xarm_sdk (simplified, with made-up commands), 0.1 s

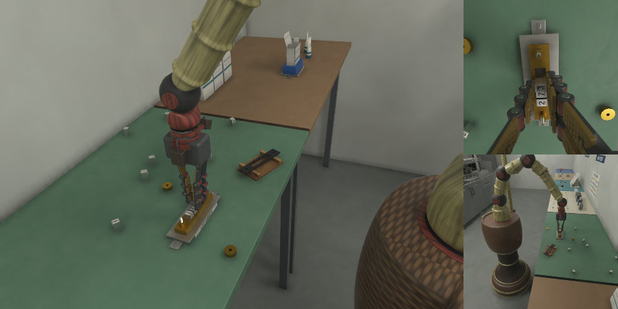R 552 225 62, 2 1 -100, -93 -37 -3, 18. Base. Camera 5 574 618, 62 -54 -57, -69 -72 -7
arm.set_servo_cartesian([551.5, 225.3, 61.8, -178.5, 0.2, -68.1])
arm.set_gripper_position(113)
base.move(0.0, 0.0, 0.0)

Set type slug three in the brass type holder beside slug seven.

arm.set_servo_cartesian([551.4, 224.4, 56.8, -178.4, 0.2, -68.1])
arm.set_gripper_position(89)
base.move(0.0, -0.1, 0.0)
